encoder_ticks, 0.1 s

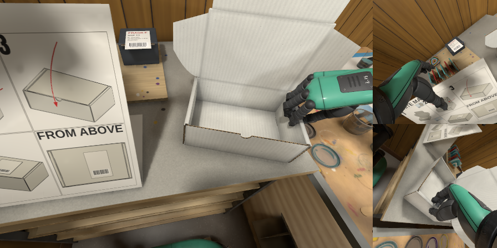R joints -7 59 48 134 101 -87 -50, 392 -312 74, 24 -6 -97, 30 95 2, 4, tips 16 36 124, 23 55 126, 4 55 125, -13 54 121, -27 50 109. L joints 125 53 -56 114 87 -111 57, 462 184 309, 0 0 -100, -100 0 0, 96, tips 15 12 123, 21 -106 124, 4 -106 125, -13 -107 122, -28 -104 102. Torso joints 120. Base. Head -10 36. Camera 213 -16 341, 59 -15 -79, -17 -98 5
1963,2719,2594,3570,3201,1055,1481,4,16,36,124,23,55,126,4,55,125,-13,54,121,-27,50,109,3471,2654,1410,3349,3036,783,2698,96,15,12,123,21,-106,124,4,-106,125,-13,-107,122,-28,-104,102,120,0,0,2048,1930,2453

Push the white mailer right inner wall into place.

1950,2692,2621,3594,3180,1041,1509,0,17,60,114,20,38,119,4,50,123,-12,51,120,-27,50,109,3471,2654,1410,3349,3035,783,2698,96,15,12,123,21,-106,124,4,-106,125,-13,-107,122,-28,-104,102,120,0,0,2048,1930,2453
